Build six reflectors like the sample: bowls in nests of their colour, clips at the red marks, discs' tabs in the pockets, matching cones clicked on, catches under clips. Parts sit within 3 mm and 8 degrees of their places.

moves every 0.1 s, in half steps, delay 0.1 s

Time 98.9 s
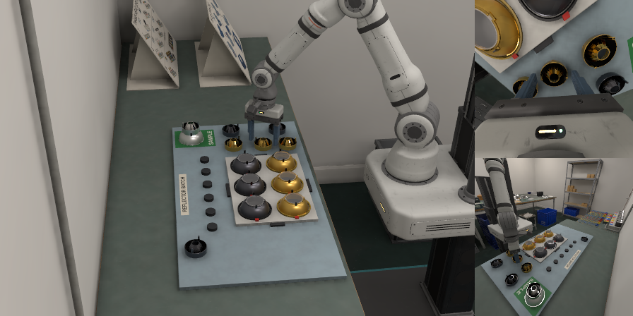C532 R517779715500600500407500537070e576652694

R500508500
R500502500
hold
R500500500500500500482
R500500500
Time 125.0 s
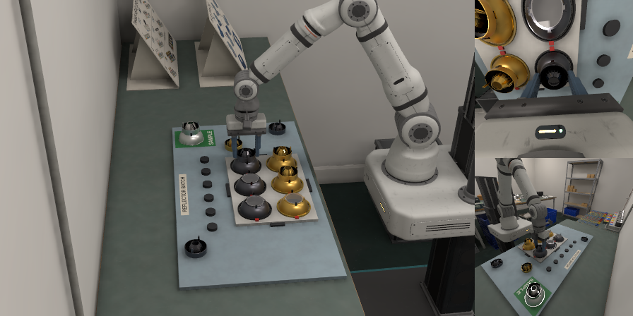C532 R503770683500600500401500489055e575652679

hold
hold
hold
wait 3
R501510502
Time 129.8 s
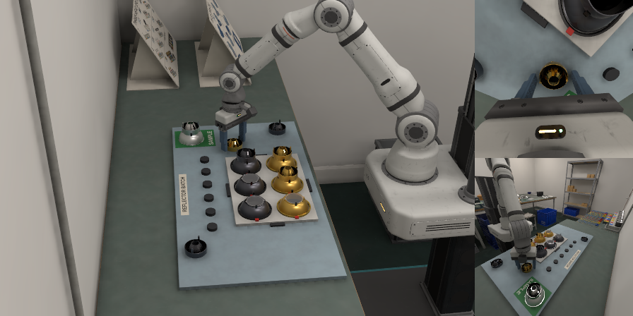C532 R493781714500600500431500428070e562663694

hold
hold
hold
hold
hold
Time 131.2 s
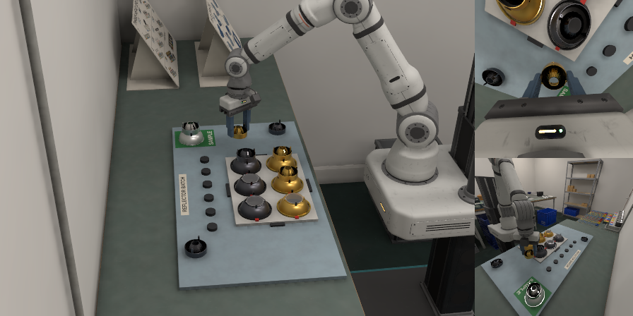C532 R499763703500600500422500437050e573654688

R548472396500524500504
R549482393499522498500
R550488395499522498500
R550496395499522498500
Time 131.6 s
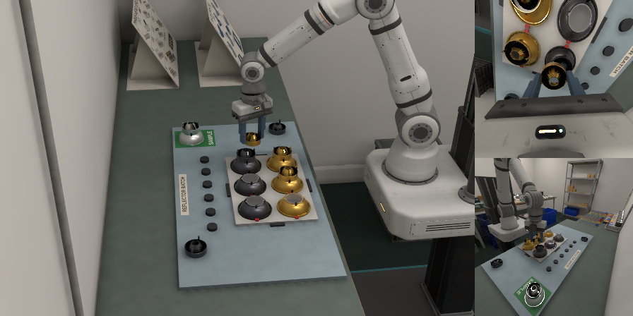C532 R509758682500600501413500451050e584647679

R549500393498524501500
R549504393498524501500
R549508393498522501500
R548514394499522498500
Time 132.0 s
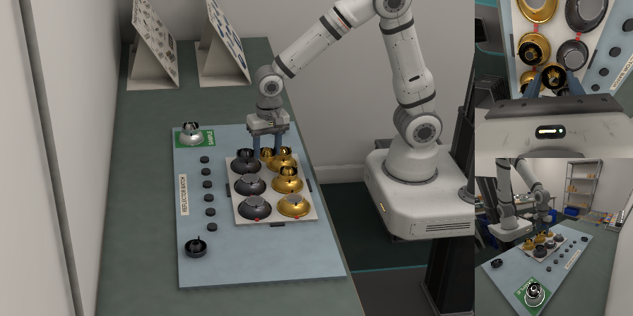C532 R519758661500600501406500466050e592644672

R548518396499522498500
R547526399499522498500
R542530407498520501500
R532532431498516501500
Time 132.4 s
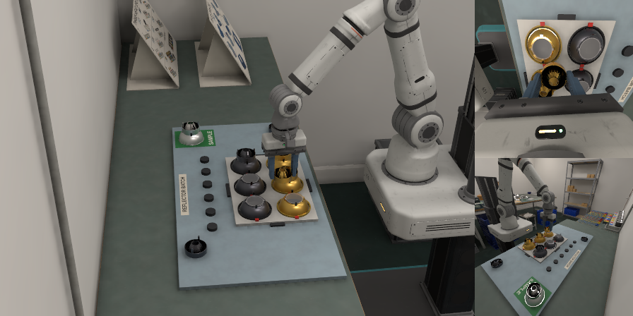C532 R529762640500600501402500481050e595643666

R519528458498512501500
R511522478
R504516490499504498500
hold
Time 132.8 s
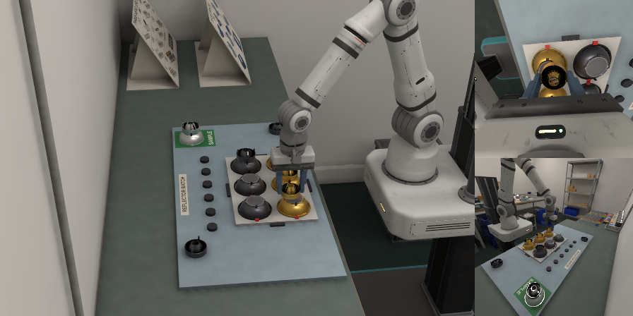C532 R533768632500600500401500488051e593645661

hold
R500500500500500500490
hold
hold
hold
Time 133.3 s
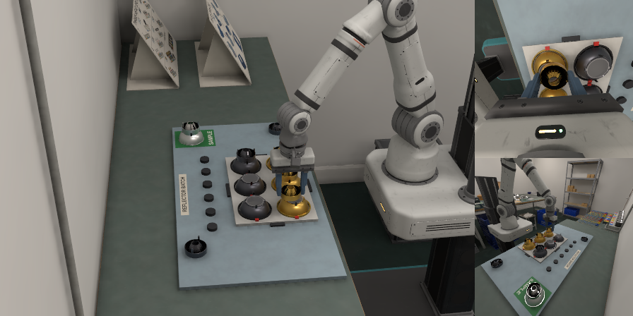C532 R533768631500600500401500489054e593645661

hold
R501504502
R503506501
R507506501
R513502499
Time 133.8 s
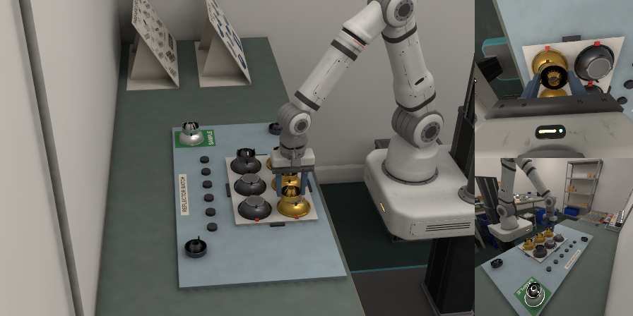C532 R534769632501600500401501489055e592645661

R513500501
R512500502
hold
hold
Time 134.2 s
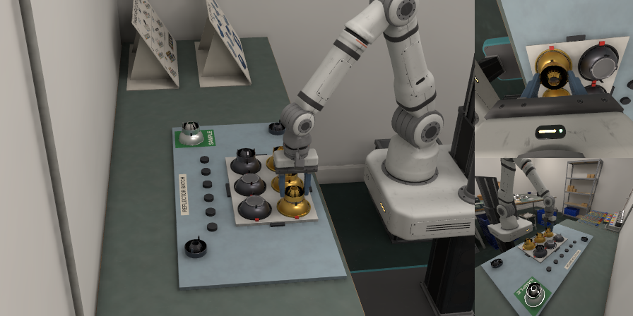C532 R536769632500600500401500489055e594644661

R500504500
R500508500
R500514500
R500516500
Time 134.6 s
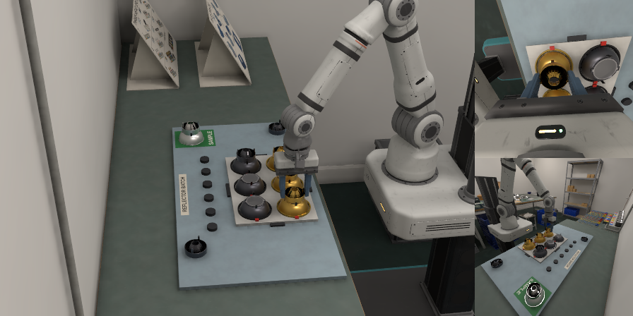C532 R536770632501600500401501489055e593645661

R500522500
R500528500
hold
R500526500
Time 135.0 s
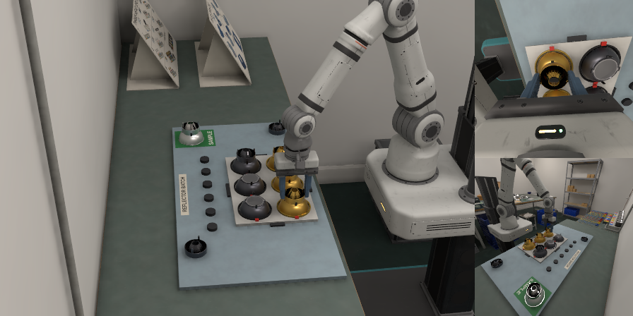C532 R536771632500600500401500489055e592645660

hold
R500522500
R500510500
R500498500
R500488500
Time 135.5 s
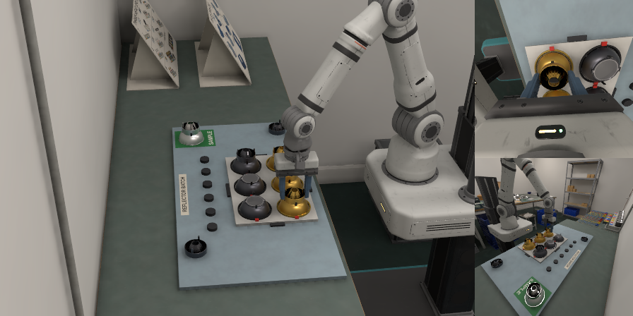C532 R536771632500600500401500489055e593645660

R500482500500500500500
R500486500
hold
hold
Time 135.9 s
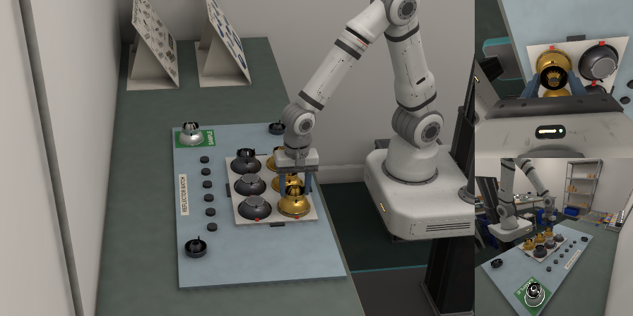C532 R536769632500600500401500489055e594644661

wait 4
R502510499
R502518499
R500516500
R500506500500500500511
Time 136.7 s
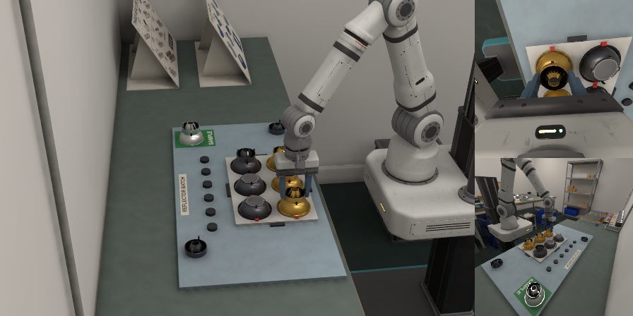C532 R536771632500600500401500489055e593645661

R500502500
hold
hold
hold
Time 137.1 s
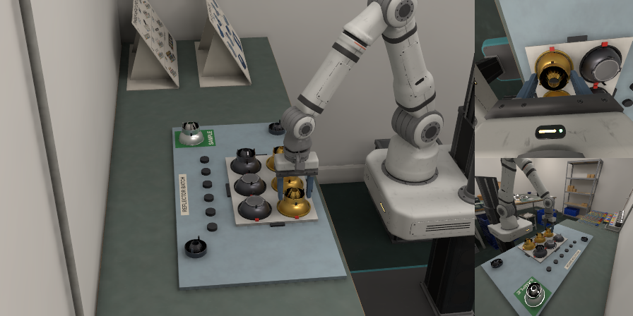C532 R536771632500600500401500489066e592645660

hold
R500478500500500500504
R501452502
R499430507500506500500
R498426516500516500500
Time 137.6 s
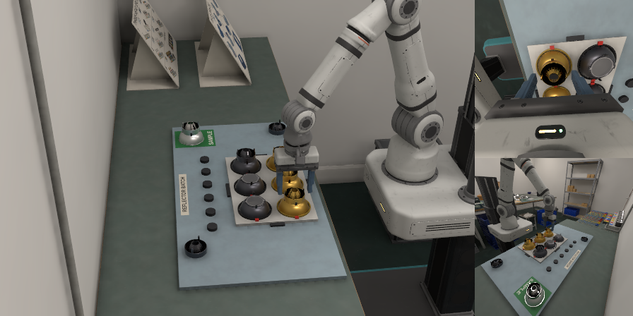C532 R536763632500600500400500490070e598643663

R496438538500526500500
R497456562500534500500
R499474576500540500500
R496482580500542500500
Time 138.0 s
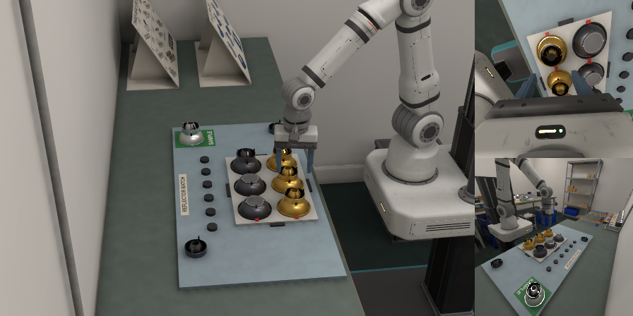C532 R535753643500600499401500512070e606640669

R496486580502540499500
R496490580502540499500
R496494580502540499500
R496496581500540500500
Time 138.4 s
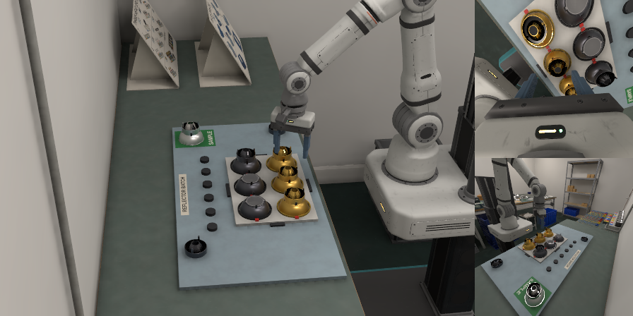C532 R534751659500600500408500540070e609640673

R495498582500540500500
R495498582503540501500
R495500582503540501500
R496502580502540499500
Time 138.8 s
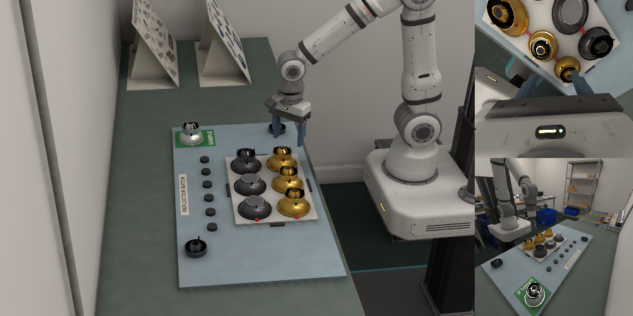C532 R533751676500600500423500564070e609639676

R496504581500542500500
R496506580502540499500
R496508581502540499500
R496510580502540499500
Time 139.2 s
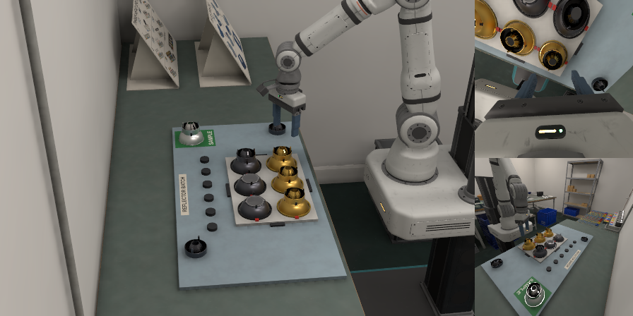C532 R532752692500600500445500583070e607640680

R494510580500540500500
R496512580501540502500
R496514581502540499500
R498516579502540499500
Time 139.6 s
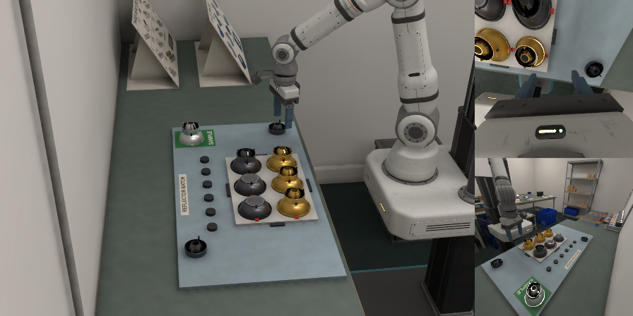C532 R531754706500600499467500594070e603641683

R495520578500540500500
R497522577500542500500
R495526578502542499500
R496532575502540499500
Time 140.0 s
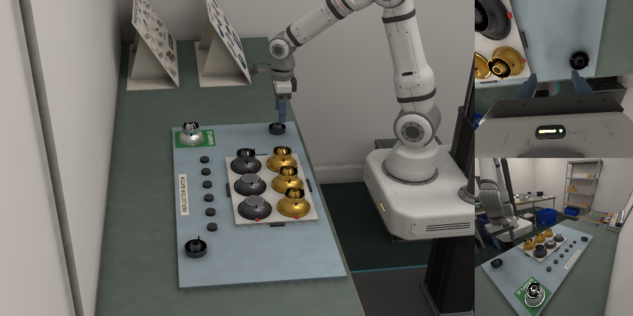C532 R530758722500600499496501600070e597643690

R496540571503540501500
R498544564501538502500
R497546546500534500500
R499544529500528500500
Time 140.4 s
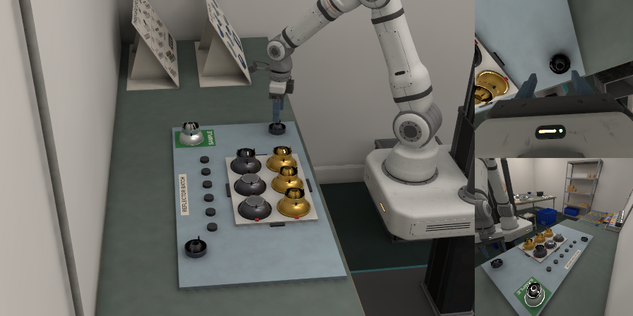C532 R529766736500600499523501597070e590647698

R500534515502518499500
R500520506502510499500
R501508502500506500500
hold
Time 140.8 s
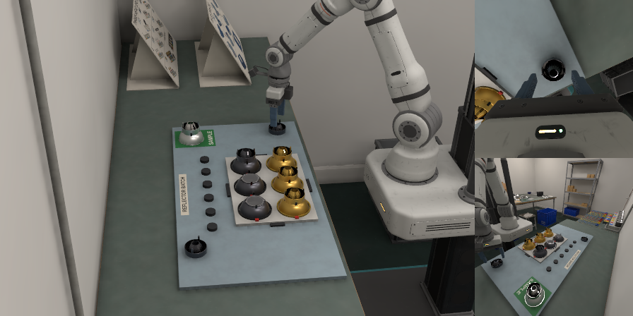C532 R529773739500600500535500594070e585650702

R500500500
hold
hold
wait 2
R500516500500502500500
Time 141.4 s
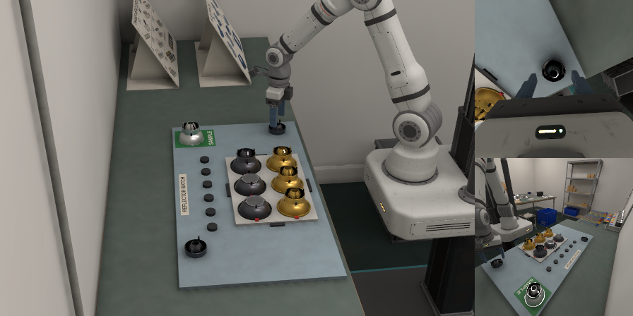C532 R529773739500600500535500594070e585650703

R502532499500506500500
R502540499
R500532500
R500520500
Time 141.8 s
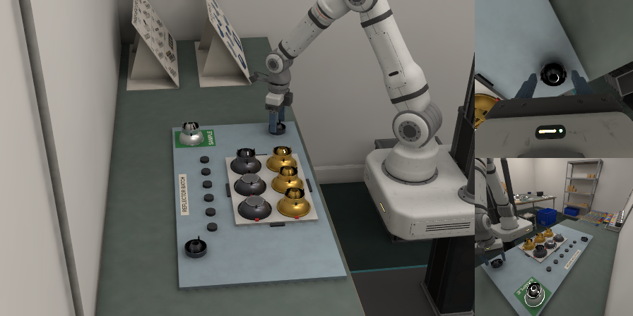C532 R529779739500600499538500593070e581653705

R500510500
hold
hold
R500500500500500500482
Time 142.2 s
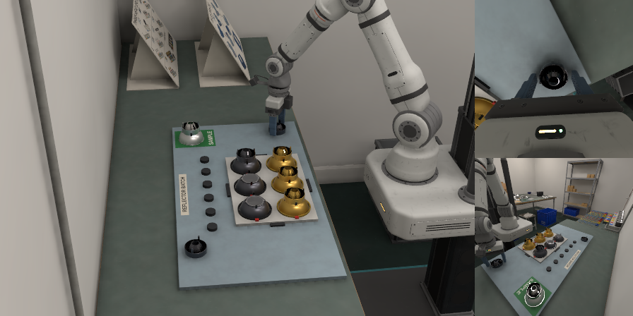C532 R529781739500600500538500593070e581653705

hold
hold
hold
hold
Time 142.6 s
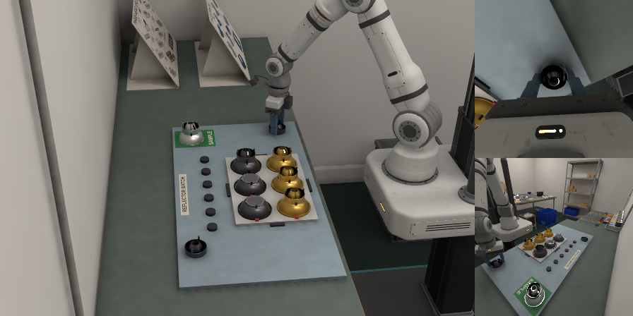C532 R529781739500600500538500593055e581653705

hold
R497482486500508500490
R492464469500516500500
R483450438503526501500
R478446414500532500500
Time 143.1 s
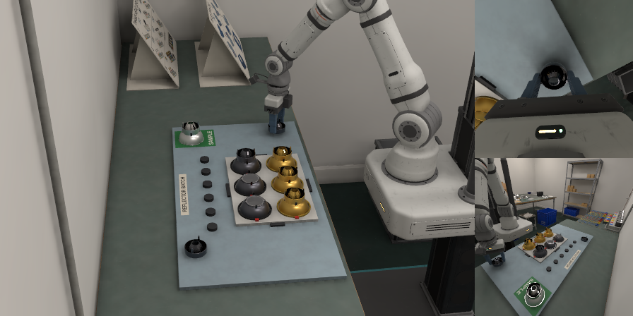C532 R528776735500600500544500590052e584650700

R474448398500536500500
R475454396500538500500
R473460392500538500500
R473464392498538501500
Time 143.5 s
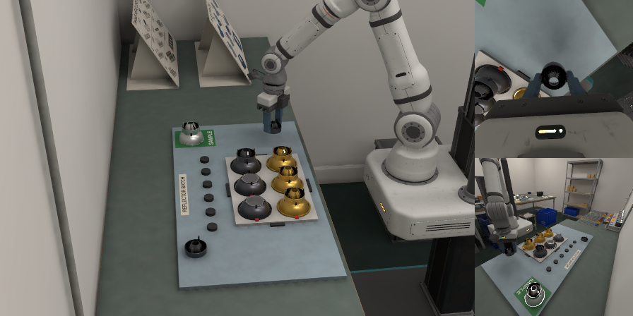C532 R524767717500600501563499578050e588647691

R471468391498538501500
R470472389498538501500
R471476387497538499500
R471480387497538499500
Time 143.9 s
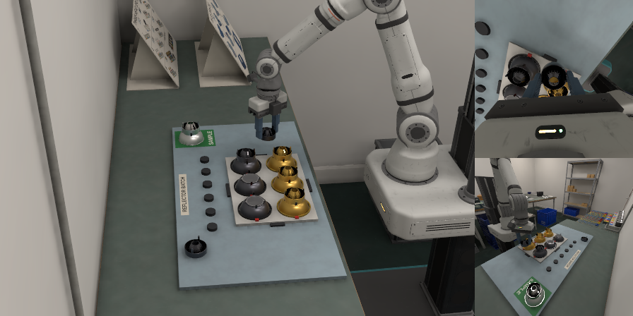C532 R518761695500600501581500558050e590645682

R471488387498540501500
R469498387500538500500
R473514390500538500500
R475528400498536501500
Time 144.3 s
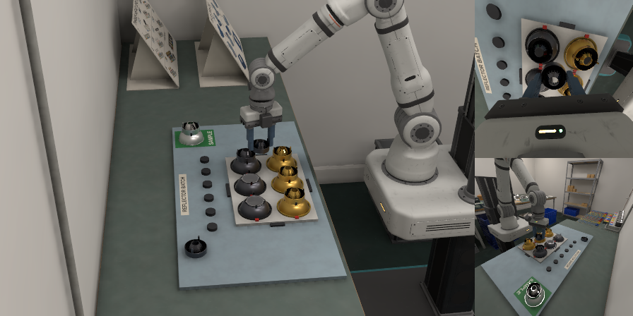C532 R513758672500600501594500534050e588645675

R482540430498530501500
R489542461498520501500
R496534484498512501500
R500522494500508500500
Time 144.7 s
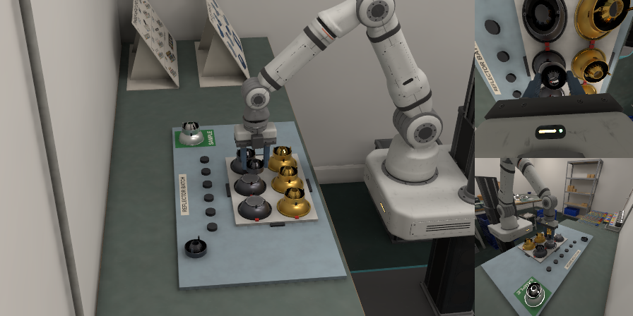C532 R509766657500600500599500513051e580649669

R500510500
hold
hold
hold
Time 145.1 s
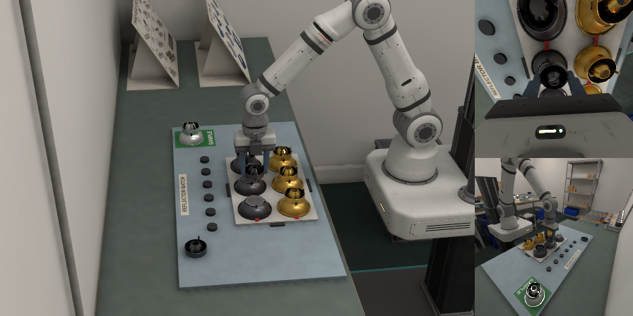C532 R509768656500600500599500511053e579650668

hold
R500500500
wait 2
R500504500
R498508501
R493508499
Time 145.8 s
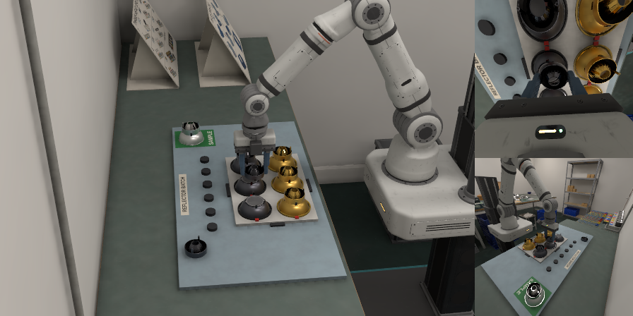C532 R509768656500600500599500511055e579650668

R487504499
R487500499
R489498500
hold
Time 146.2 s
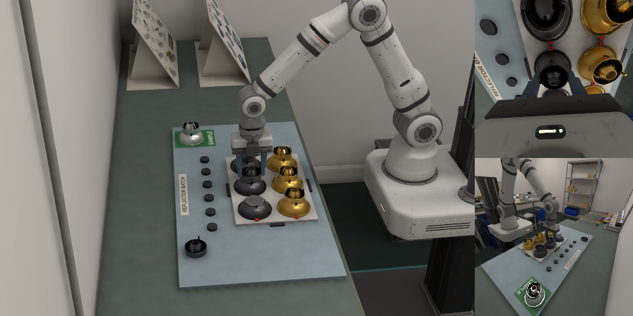C532 R506769656500600500599500511055e576651668

R498502501
R500506500
R500508500
R502514499
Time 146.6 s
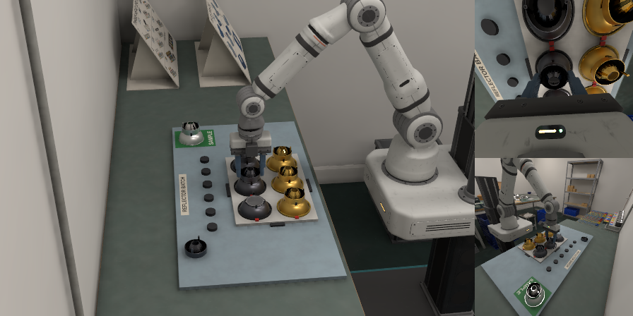C532 R506770656500600500599500511055e576651668

R502520499
R502526499
R502532499
R502532499
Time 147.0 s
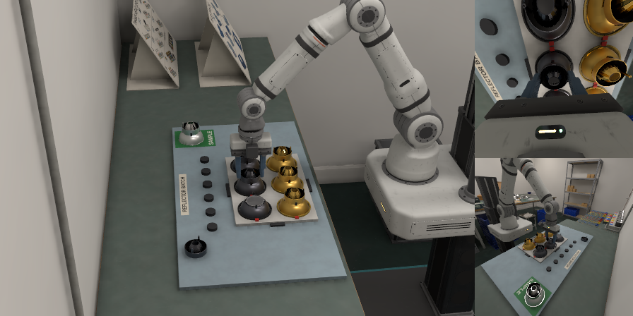C532 R506771656500600500599500511055e575652668

hold
hold
R500524500
R500512500
R500496500
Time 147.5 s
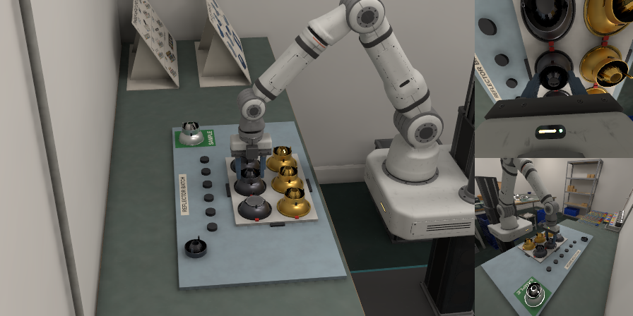C532 R506771656500600500599500511055e575652668

R500488500
R500480500
hold
R500494500
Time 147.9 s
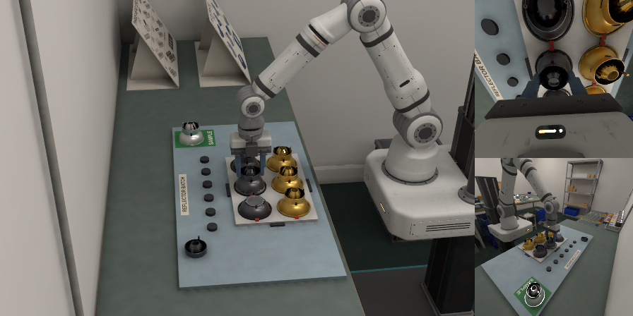C532 R506769656500600500599500511055e576651668

hold
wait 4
R500510500
R500520500
R500518500
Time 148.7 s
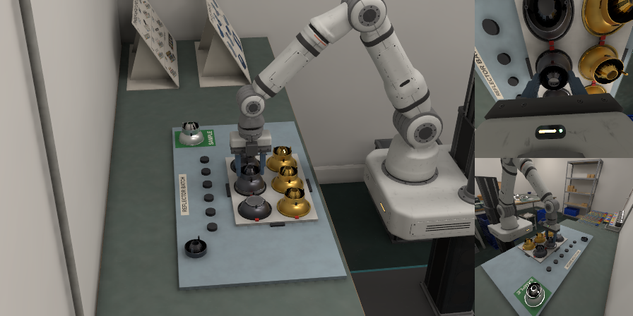C532 R506770656500600500599500511055e575652668

R500508500500500500511
hold
hold
hold
hold
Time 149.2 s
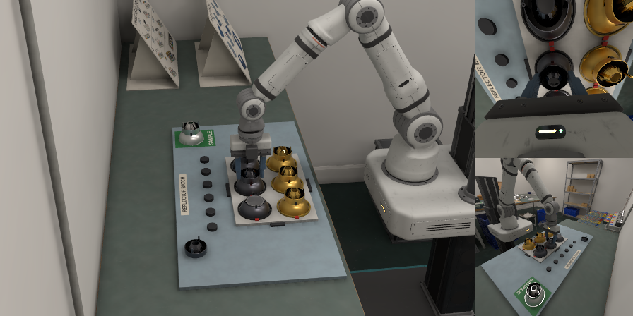C532 R506771656500600500599500511055e575652668

hold
hold
hold
hold
hold
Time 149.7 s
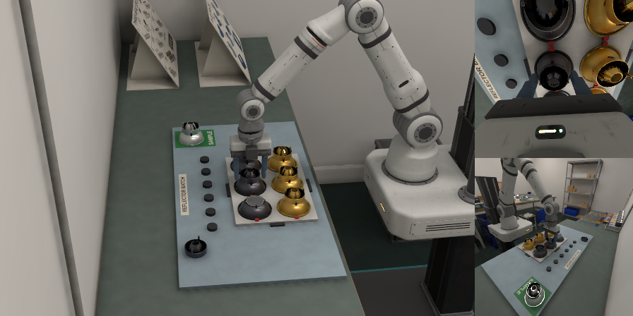C532 R506772656500600500599500511066e575652668

R500478500500500500504
R500456500
R498428496498494501500
R495416489500486500500
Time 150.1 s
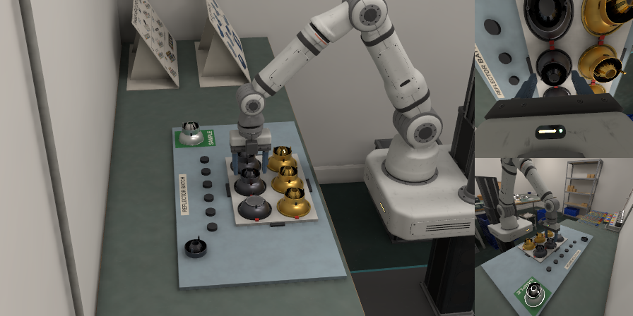C532 R506764656500600500599500512070e579650669

R482422466500476500500
R470442441500468500500
R458466424500464500500
R455482417500462500500
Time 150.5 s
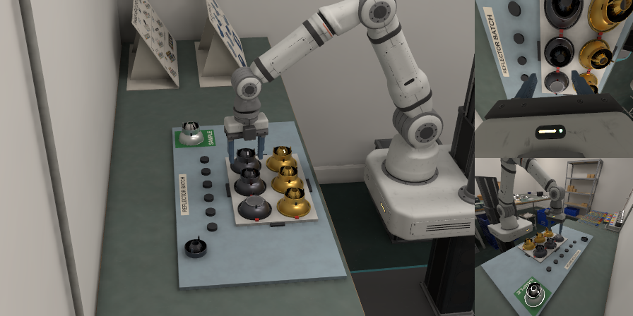C532 R501751646500600500595500532070e580649665

R455494415500462500500
R454502413500462500500
R455510415500462500500
R455514415498462501500
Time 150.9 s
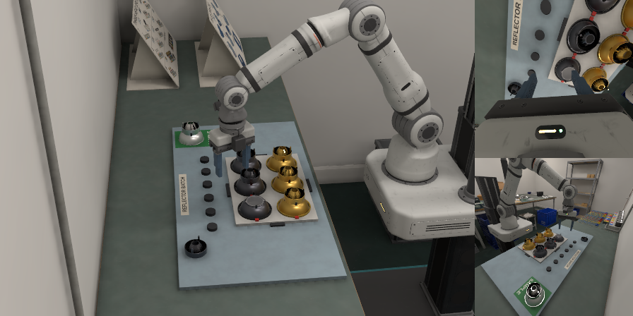C532 R492751628500600501583500556070e572656657

R455518415498462501500
R455520415498462501500
R457526416500462500500
R458530418500462500500
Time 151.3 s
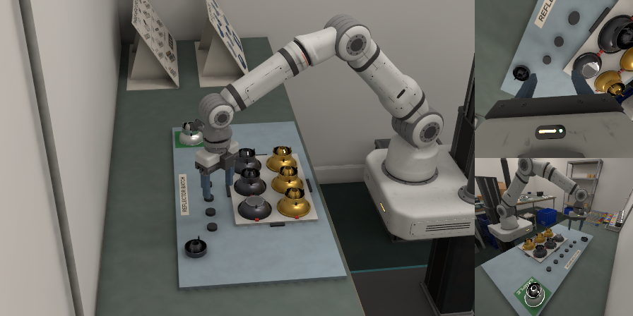C532 R483755611500600500565500576070e562666647

R459536420500462500500
R458540422498462501500
R462548429498464501500
R467552440498466501500
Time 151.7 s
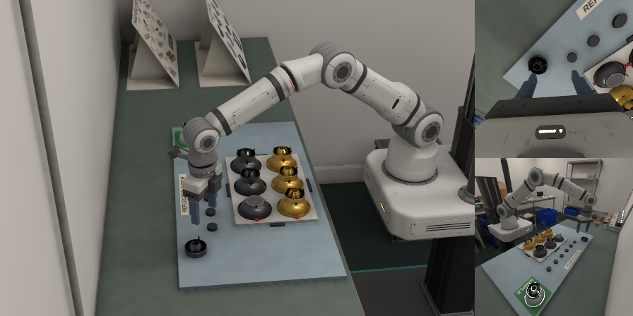C532 R475763595500600500543500590070e553680638

R478548457498472501500
R488538475500480500500
R494526490501488502500
R497516497501494502500
